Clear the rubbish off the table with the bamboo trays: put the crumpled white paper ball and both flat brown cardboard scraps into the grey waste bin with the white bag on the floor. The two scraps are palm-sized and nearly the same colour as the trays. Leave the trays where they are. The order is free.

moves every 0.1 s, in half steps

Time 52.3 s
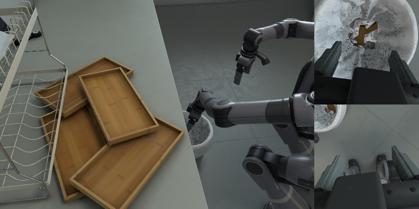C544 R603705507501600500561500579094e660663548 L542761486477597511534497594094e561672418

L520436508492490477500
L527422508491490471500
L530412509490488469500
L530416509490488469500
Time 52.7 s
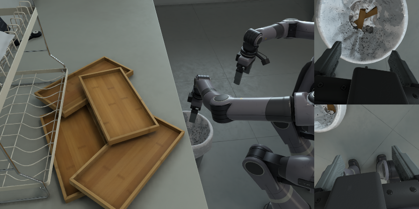C544 R603705507501600500561500579094e660663548 L547747487493600505527497596094e558666418

L522438507493492474500e494472510
L513460504496494484500
L508482503
L503496501499500498500
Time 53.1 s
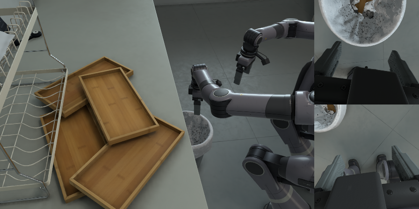C544 R603705507501600500561500579094e660663548 L551735489509600501521497598094e557662420

hold
hold
hold
hold
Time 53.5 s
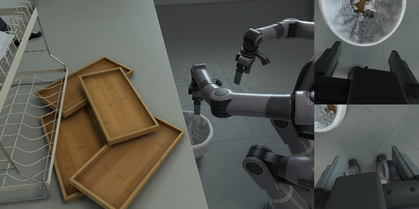C544 R603705507501600500561500579094e660663548 L551735489509600501521497598094e557662420

hold
hold
hold
hold
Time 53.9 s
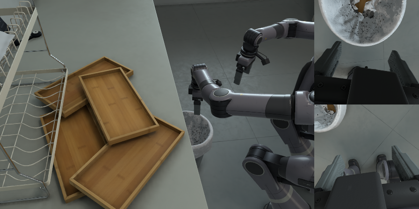C544 R603705507501600500561500579094e660663548 L551735489509600501521497598094e557662420

done
